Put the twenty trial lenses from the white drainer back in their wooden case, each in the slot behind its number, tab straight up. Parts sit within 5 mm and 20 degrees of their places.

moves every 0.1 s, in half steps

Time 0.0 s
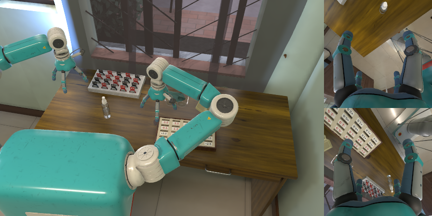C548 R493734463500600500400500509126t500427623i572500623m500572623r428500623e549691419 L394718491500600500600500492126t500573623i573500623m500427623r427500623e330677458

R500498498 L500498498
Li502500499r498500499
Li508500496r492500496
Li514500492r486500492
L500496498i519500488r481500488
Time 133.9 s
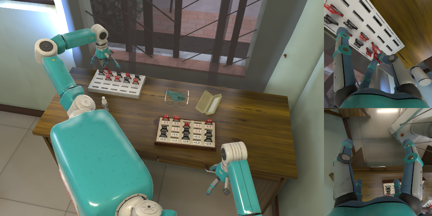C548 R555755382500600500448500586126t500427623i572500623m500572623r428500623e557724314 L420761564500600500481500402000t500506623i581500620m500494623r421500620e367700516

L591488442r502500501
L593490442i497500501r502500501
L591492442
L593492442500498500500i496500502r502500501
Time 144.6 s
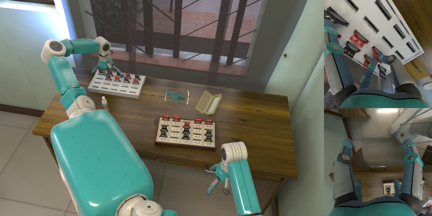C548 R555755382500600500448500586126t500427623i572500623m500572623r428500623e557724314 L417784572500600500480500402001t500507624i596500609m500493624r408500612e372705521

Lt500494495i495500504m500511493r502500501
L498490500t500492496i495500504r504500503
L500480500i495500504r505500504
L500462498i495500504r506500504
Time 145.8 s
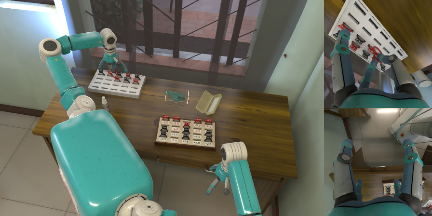C548 R555755382500600500448500586126t500427623i572500623m500572623r428500623e557724314 L429763559500600500481500402000t500506623i577500621m500493623r421500620e370702518

L572484422500498500500
L572484422
L574484422500498500500i499500500r502500501
L573486424
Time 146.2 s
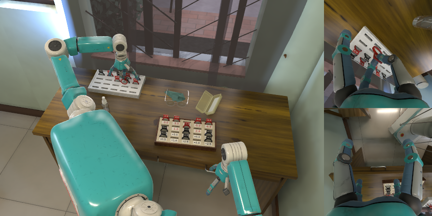C548 R555755382500600500448500586126t500427623i572500623m500572623r428500623e557724314 L445760542500600501482501402000t500506623i576500622m500493623r423500621e375705523

L575486423498498500500e555516533
L572492422498496500500e565516532
L574496422e571518531
L572508422500498500500e582522528
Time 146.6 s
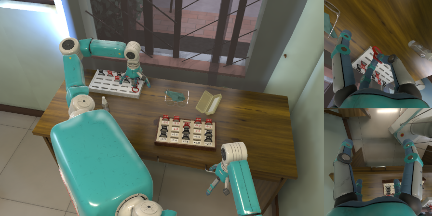C548 R555755382500600500448500586126t500427623i572500623m500572623r428500623e557724314 L464759523499600500484500401000t500506623i575500622m500493623r425500622e390709530

L572510422500498500500
L572512422
L572514422500498498500
L572514422
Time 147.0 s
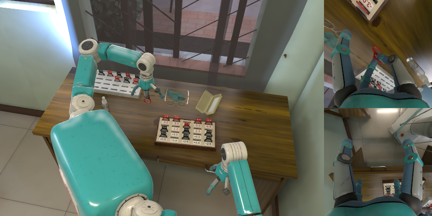C548 R555755382500600500448500586126t500427623i572500623m500572623r428500623e557724314 L480763506499600500485500401000t500506623i575500622m500493623r425500622e411714534

L572512422500498500500
L569510427500498500500e601508485
L565510432500498498500e594508479
L553512443500498498500e575510479
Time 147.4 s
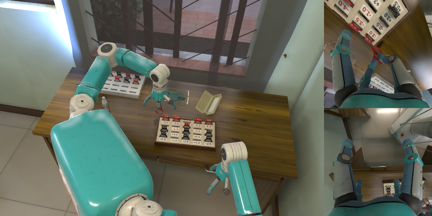C548 R555755382500600500448500586126t500427623i572500623m500572623r428500623e557724314 L495766491499600500487500401000t500506623i575500622m500493623r425500622e433717531

L541518454e559518480
L526530471e538520487
L515538484
L505534493
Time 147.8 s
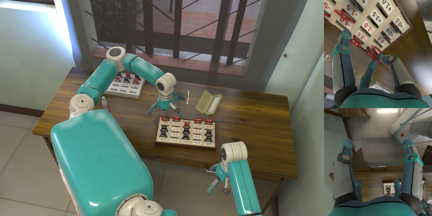C548 R555755382500600500448500586126t500427623i572500623m500572623r428500623e557724314 L500773485499600500487500401000t500506623i575500622m500493623r425500622e442721528

L499528496
L498514498
L498504500
hold
hold
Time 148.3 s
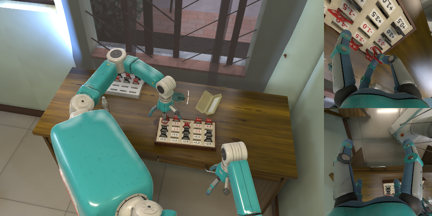C548 R555755382500600500448500586126t500427623i572500623m500572623r428500623e557724314 L500776485500600500487500401000t500506623i575500622m500493623r425500622e442723528

hold
L500498498
L499502496
L501506496
L500506498500498500500
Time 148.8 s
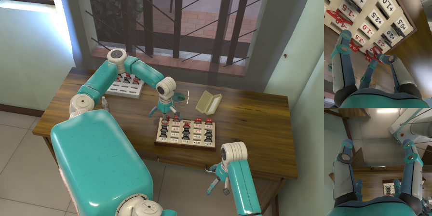C548 R555755382500600500448500586126t500427623i572500623m500572623r428500623e557724314 L501777485500600500487500401000t500506623i575500622m500493623r425500622e443723528

L500506498
L498508498
L498510498
L498510500
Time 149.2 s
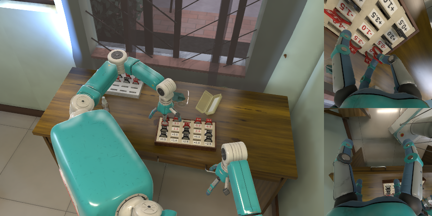C548 R555755382500600500448500586126t500427623i572500623m500572623r428500623e557724314 L501779484500600500488500401000t500506623i575500622m500493623r425500622e443725528

L500508500
L500508498
L498508498
L498508498
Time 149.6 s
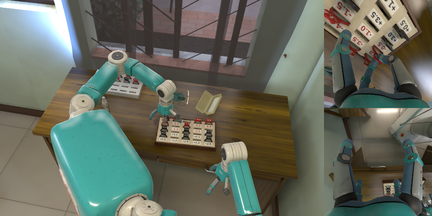C548 R555755382500600500448500586126t500427623i572500623m500572623r428500623e557724314 L501782484500600500488500401000t500506623i575500622m500493623r425500622e443726528

L498508500
L500508500
L500504500
L498500498
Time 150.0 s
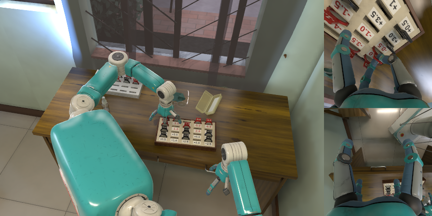C548 R555755382500600500448500586126t500427623i572500623m500572623r428500623e557724314 L501784485500600500488500401000t500506623i575500622m500493623r425500622e443727528

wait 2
Lt500494497m500508496
Lt500498499m500503499
Lt500501500m500499500
Lt500502500m500498500
Lt500503500m500497500
Lt500504500m500496500
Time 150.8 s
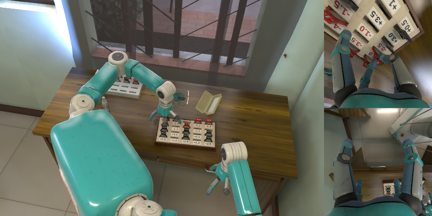C548 R555755382500600500448500586126t500427623i572500623m500572623r428500623e557724314 L501784485500600500488500401004t500508623i575500622m500491623r425500622e443727528

Lt500505500i509500495m500496500r491500495
Li514500492r488500494
Li514500492r486500492
Li510500494r489500492
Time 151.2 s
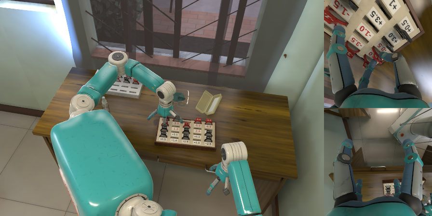C548 R555755382500600500448500586126t500427623i572500623m500572623r428500623e557724314 L501784485500600500488500401012t500513623i587500616m500487623r413500616e443727528

Lt500502500i508500494m500497500r492500493
L500490500i506500495r494500494
L500482500r493500494
L497468503m500499500
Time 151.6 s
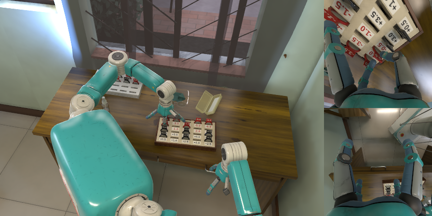C548 R555755382500600500448500586126t500427623i572500623m500572623r428500623e557724314 L501783485500600500488500401016t500515623i595500610m500485623r408500612e443726528

L490458509r497500497
L480460521r498500498
L467470534
L452480552500502500500r499500499
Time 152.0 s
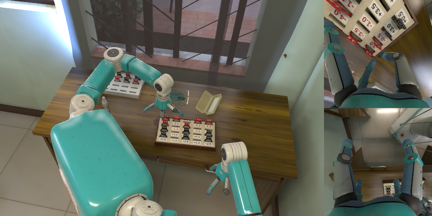C548 R555755382500600500448500586126t500427623i572500623m500572623r428500623e557724314 L497775489500600500488500401017t500515623i596500609m500485623r404500609e437722531

L439488567
L431490577500502500500
L428490580
L426488582500502500500
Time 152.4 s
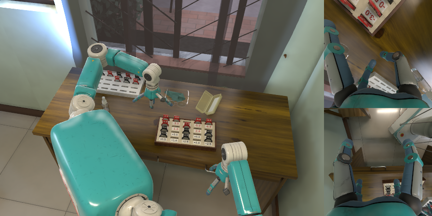C548 R555755382500600500448500586126t500427623i572500623m500572623r428500623e557724314 L483773505500600500486500401017t500515623i596500609m500485623r404500608e416719535

L428488582500504500500e398468494
L426488582
L428488580500502500500
L426490582500502500500
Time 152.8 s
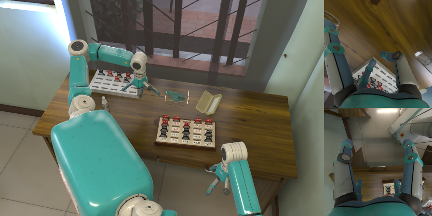C548 R555755382500600500448500586126t500427623i572500623m500572623r428500623e557725314 L469771521500600500484500401017t500515623i596500609m500485623r404500608e395713532

L427492584500504500500
L426494582
L426496582
L426496582500502500500
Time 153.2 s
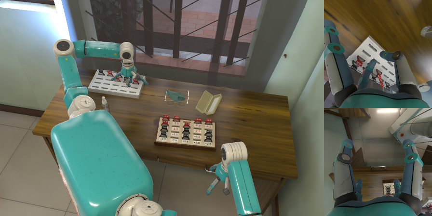C548 R555755382500600500448500586126t500427623i572500623m500572623r428500623e557725314 L451770542500600500483500402017t500515623i596500609m500485623r404500608e381708527

L428496582500504500500
L433498577
L440500569502502502500
L449502557
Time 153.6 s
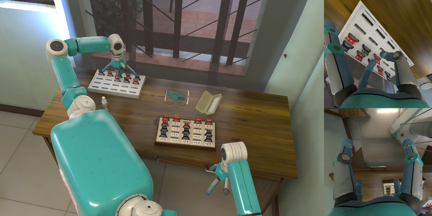C548 R555755382500600500448500586126t500427623i572500623m500572623r428500623e557725314 L437770559500600500481500402017t500515623i596500609m500485623r404500608e375706523

L459502544
L474508529
L485512516
L493510506
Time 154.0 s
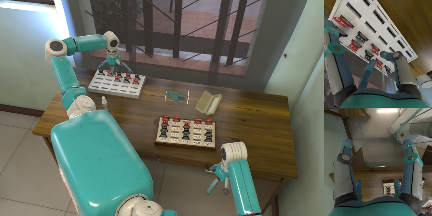C548 R555755382500600500448500586126t500427623i572500623m500572623r428500623e557725314 L431772566500600500480500402017t500515623i596500609m500485623r404500608e374706522

hold
hold
hold
L500498500
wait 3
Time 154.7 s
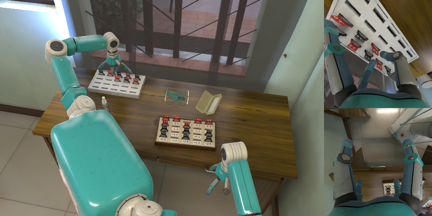C548 R555755382500600500448500586126t500427623i572500623m500572623r428500623e557725314 L430773566500600500480500402017t500515623i596500609m500485623r404500608e374706523

L501502504
L502510510
L503520512
L502526510t500495500m500505500
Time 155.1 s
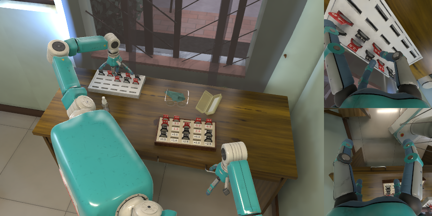C548 R555755382500600500448500586126t500427623i572500623m500572623r428500623e557725314 L431777568500600500480500402016t500515623i596500609m500485623r404500608e375707524

L499530506
L498532502t500494500m500506500
L500524500500502498500t500494500m500506500
L500514500t500494500m500506500
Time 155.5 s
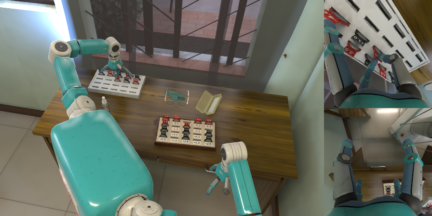C548 R555755382500600500448500586126t500427623i572500623m500572623r428500623e557725314 L431783569500600500480500402003t500507624i596500609m500491624r404500608e377709525

L498506498500500500500t500494499m500506499
L498502498t500497498m500505497
Lt500495496i497500503m500510494r504500503
Lt500494495i495500504m500512492r505500504
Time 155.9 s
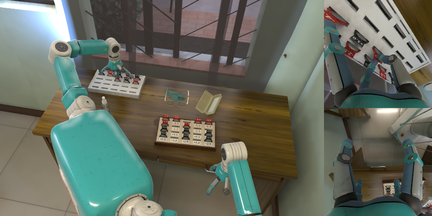C548 R555755382500600500448500586126t500427623i572500623m500572623r428500623e557725314 L431784569500600500480500402000t500506623i595500610m500493623r406500610e377709525

Lt500492496i495500504r505500504
Li495500504m500511494r505500504
L500492500i495500504m500510495r505500504
L500484500i494500504r506500504
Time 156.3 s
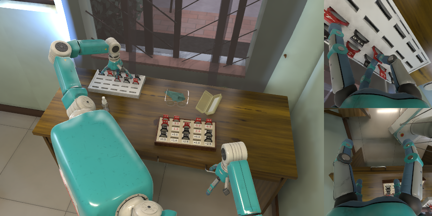C548 R555755382500600500448500586126t500427623i572500623m500572623r428500623e557725314 L431783569500600500480500402000t500505623i589500615m500493624r411500614e377709525

L500470500i494500504m500511494r506500504
L500454498t500493496i495500503r506500504
L503440495i494500503r506500503
L512432489i495500503r506500503
